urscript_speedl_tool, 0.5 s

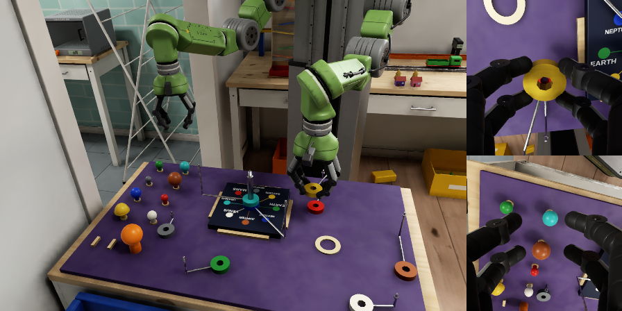R -192 456 953, 0 100 0, 100 0 1, 39, tips 19 -28 147, 18 27 147, -18 28 147, -18 -28 147. L 158 513 684, 1 100 0, -91 1 42, 23, tips 19 20 145, 18 -19 146, -18 -19 145, -18 19 146. Base. Camera 1408, -3 52 85, 100 6 0

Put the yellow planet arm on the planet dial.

speedl(in_tool([0.000, 0.000, 0.000, 0.00, 0.00, 0.00]), a=5) # right
rq_move(176) # right
set_thumb([0.000, 0.000, 0.000]) # right
set_index([0.000, 0.000, 0.000]) # right
set_middle([0.000, 0.000, 0.000]) # right
set_ring([0.000, 0.000, 0.000]) # right
speedl(in_tool([0.028, 0.229, -0.098, 0.00, 0.01, 0.66]), a=5) # left
rq_move(239) # left
set_thumb([0.000, 0.000, 0.000]) # left
set_index([0.000, 0.000, 0.000]) # left
set_middle([0.000, 0.000, 0.000]) # left
set_ring([0.000, 0.000, 0.000]) # left
set_base([0.000, 0.000, 0.000])
